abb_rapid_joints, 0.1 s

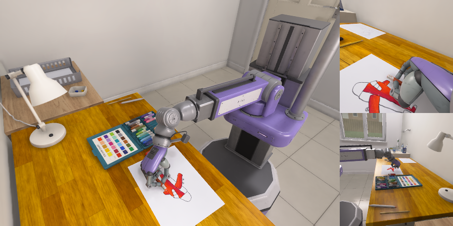R joints 11 95 51 28 -61 -6, 686 -13 19, 2 40 -91, 100 -6 0, 0, tips 18 37 104, 19 56 104, 7 33 77, -8 29 70, -17 31 61. Torso joints 393. Camera 938 259 624, -57 -54 -62, -70 71 2
MoveAbsJ [11.1,94.7,51.0,27.6,-60.6,-6.1], vmax, fine, tool0;
g_MoveTo 0.0;
Set_thumb [17.7,36.8,104.5];
Set_index [19.1,56.4,103.5];
Set_middle [6.7,32.8,76.7];
Set_ring [-8.3,29.1,69.7];
Set_little [-17.0,31.1,60.8];
Set_torso [393.4];

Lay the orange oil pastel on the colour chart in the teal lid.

MoveAbsJ [12.0,96.8,44.1,23.4,-59.9,1.2], vmax, fine, tool0;
Set_thumb [17.1,38.8,102.8];
Set_index [19.2,53.7,102.2];
Set_middle [6.6,32.3,76.6];
Set_ring [-8.4,28.9,68.4];
Set_little [-16.6,31.3,61.2];
